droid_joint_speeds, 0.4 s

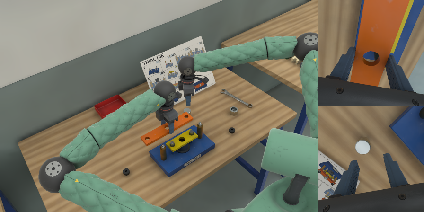R joints 122 28 -117 100 115 -76 -5, 771 -55 158, 1 0 -100, -92 38 -1, 43. L joints 107 45 -90 120 -74 94 -5, 633 125 181, 0 0 -100, -99 -17 0, 52. Torso joints 498. Base. Camera -199 480 1147, 68 -27 -68, -42 -91 -7

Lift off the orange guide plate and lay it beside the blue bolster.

[0.32, -0.11, -0.22, 0.28, 0.23, 0.24, 2.04, 0.71, -0.02, 0.27, -0.02, -0.17, -0.07, 0.09, -0.43, 0.62, -0.002, 0.000, 0.000, 0.000]
